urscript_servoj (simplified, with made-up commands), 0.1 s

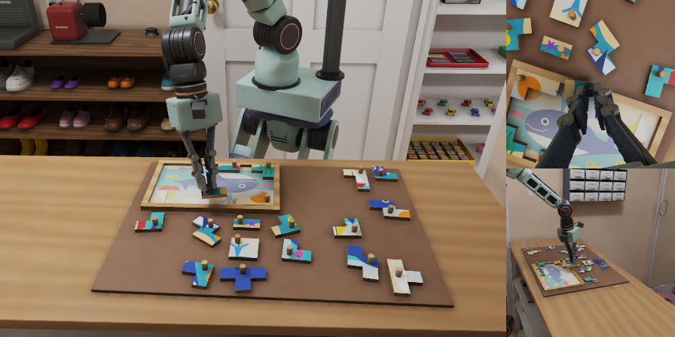R joints 25 32 34 104 -9 39 -47, 554 68 89, 15 21 -97, 84 -55 1, 10. Torso joints 308. Base. Camera 1217 507 618, -76 -37 -54, -44 90 0
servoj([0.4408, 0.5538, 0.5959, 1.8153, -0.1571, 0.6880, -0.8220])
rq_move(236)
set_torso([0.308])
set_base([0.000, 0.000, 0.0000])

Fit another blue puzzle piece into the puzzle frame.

servoj([0.5939, 0.5745, 0.7668, 1.8679, -0.1891, 0.7894, -1.2182])
rq_move(255)
set_base([0.000, 0.000, -0.0001])
